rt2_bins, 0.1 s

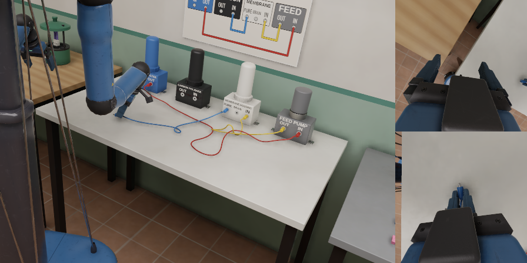R 421 -197 828, 0 37 -93, 100 0 0, 14. L 489 179 969, 42 -4 -91, -2 -100 3, 94. Base. Camera -1056 -620 1593, 88 5 -48, 11 -99 10

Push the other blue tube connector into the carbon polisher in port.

0 132 121 139 123 126 110 255 128 128 128 128 128 128 0 128 128 128
